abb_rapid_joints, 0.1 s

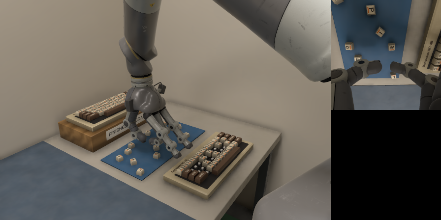R joints -32 51 -40 95 20 62 122, 627 33 63, -6 -3 -100, -94 -33 7, 14, tips 0 -20 158, 30 122 159, 0 18 160, -30 124 157. Torso joints 812. Camera -16 405 497, 76 -51 -41, -56 -83 0
MoveAbsJ [-32.5,50.8,-40.1,94.9,20.4,61.6,121.7], vmax, fine, tool0;
g_MoveTo 14.3;
Set_thumb [0.0,-19.7,158.0];
Set_index [30.3,122.1,159.4];
Set_middle [0.0,17.9,160.1];
Set_ring [-30.3,124.4,156.7];
Set_torso [811.8];

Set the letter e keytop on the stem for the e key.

MoveAbsJ [-31.1,56.8,-38.7,85.4,21.1,64.9,124.4], vmax, fine, tool0;
g_MoveTo 14.6;
Set_thumb [0.0,-19.8,158.3];
Set_index [30.3,125.3,156.2];
Set_middle [0.0,18.1,160.1];
Set_ring [-30.3,124.2,157.4];
